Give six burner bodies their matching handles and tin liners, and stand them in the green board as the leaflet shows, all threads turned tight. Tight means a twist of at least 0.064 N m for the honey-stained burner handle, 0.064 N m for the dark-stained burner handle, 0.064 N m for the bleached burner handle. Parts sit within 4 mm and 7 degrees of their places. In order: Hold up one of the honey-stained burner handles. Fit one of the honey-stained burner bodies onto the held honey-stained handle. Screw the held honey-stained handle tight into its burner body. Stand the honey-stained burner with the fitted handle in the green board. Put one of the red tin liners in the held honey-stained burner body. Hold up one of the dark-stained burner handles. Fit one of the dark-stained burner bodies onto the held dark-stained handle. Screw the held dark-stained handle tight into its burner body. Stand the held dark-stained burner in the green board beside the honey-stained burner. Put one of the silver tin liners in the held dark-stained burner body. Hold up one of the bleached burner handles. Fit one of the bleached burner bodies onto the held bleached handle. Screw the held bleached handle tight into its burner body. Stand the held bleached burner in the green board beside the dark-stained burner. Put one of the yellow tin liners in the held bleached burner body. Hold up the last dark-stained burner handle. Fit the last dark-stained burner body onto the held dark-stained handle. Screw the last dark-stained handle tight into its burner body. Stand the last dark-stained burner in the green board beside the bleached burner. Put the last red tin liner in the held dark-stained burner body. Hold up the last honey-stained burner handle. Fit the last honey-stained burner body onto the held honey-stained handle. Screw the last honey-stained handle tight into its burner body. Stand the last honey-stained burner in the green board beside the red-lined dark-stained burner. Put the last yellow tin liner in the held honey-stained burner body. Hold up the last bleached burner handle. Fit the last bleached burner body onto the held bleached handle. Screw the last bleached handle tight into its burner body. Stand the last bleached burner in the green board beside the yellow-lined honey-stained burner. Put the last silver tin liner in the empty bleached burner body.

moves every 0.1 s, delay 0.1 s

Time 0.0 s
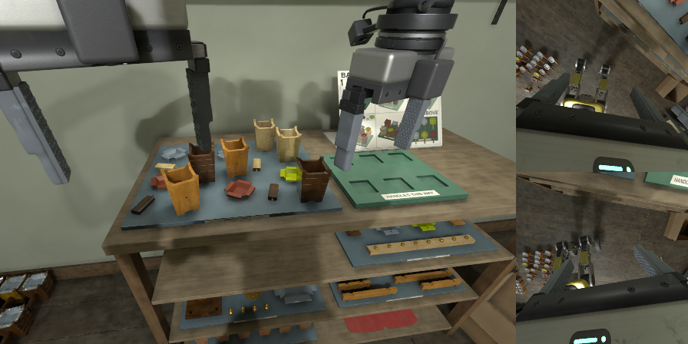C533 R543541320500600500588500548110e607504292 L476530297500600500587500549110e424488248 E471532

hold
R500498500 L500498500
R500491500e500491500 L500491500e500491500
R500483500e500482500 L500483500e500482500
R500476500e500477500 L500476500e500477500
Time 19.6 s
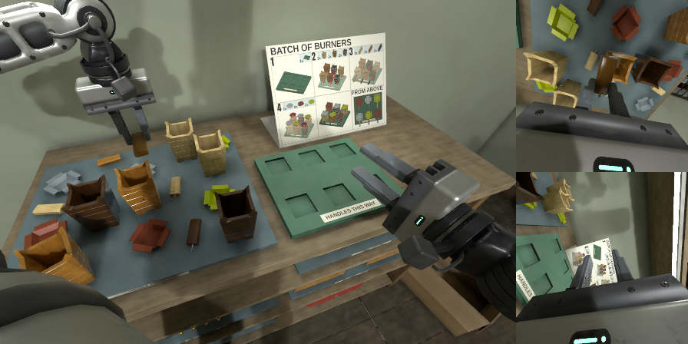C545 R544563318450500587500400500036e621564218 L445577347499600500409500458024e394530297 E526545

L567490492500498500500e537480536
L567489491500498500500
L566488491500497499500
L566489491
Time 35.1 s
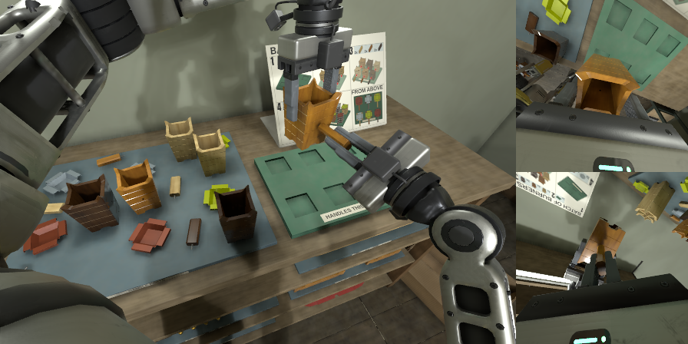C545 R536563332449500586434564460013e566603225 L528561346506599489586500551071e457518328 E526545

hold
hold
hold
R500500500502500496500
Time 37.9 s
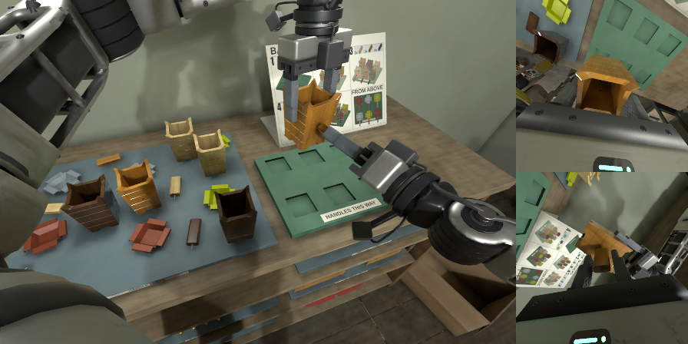C545 R536563332449501586429443459034e618555238 L528561345506599489586500550071e457518328 E526545

R500500500530499449500
R500500500531499448500
R500500500531499448500
R500500500528499452466
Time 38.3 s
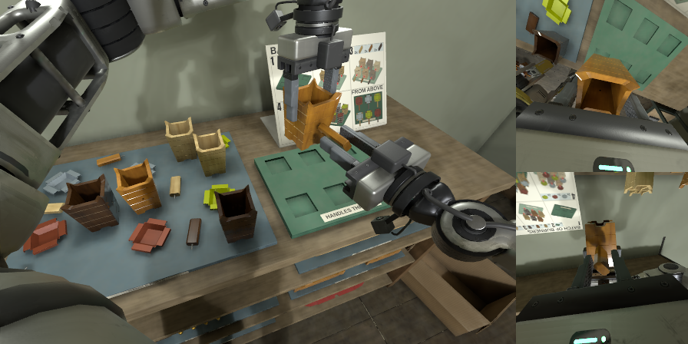C545 R536563332449501586421539452034e618538244 L528561345506599489586500550071e457518328 E526545

R500500500517500470500e496477509
R500500500506500489500
hold
R500500500498500504500
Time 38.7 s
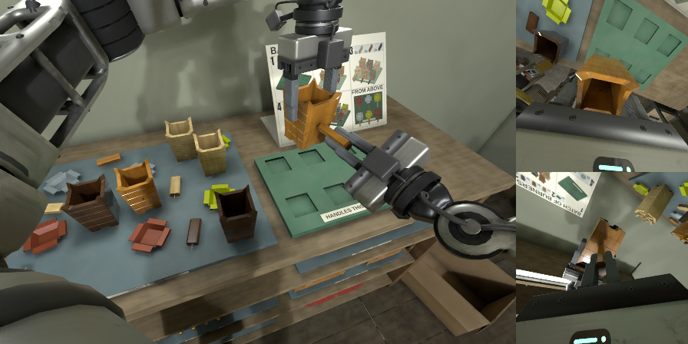C545 R536563332449501586436566461013e617532246 L528561345506599489586500550071e457518328 E526545

R499500500487500522500
R499500500475500541500
R500500500470500550500
R500500500469500552500
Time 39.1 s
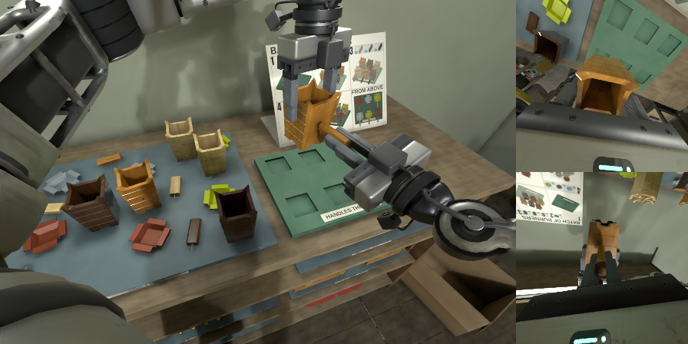C545 R536563332449501586417524450013e618538244 L527561345506599489586500550071e457518328 E526545

R499500500469501552500
R499500500469501552500
R499500500469500551500e497525491
R500500500469500551500
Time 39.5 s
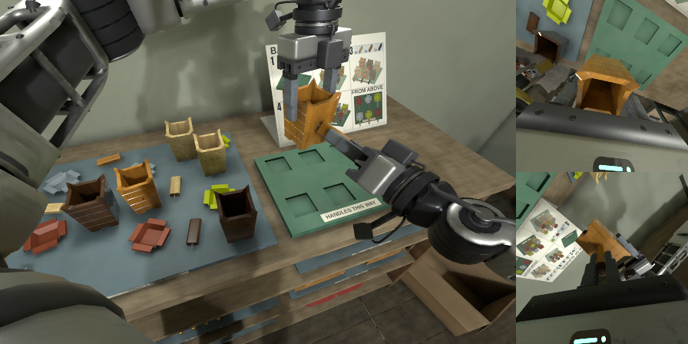C545 R536563332449501586432439460013e618552238 L527561345506599489586501550071e457518328 E526545

R499500500469500552500
R499500500469500552500
R499500500469500551500
R499500500469500551500
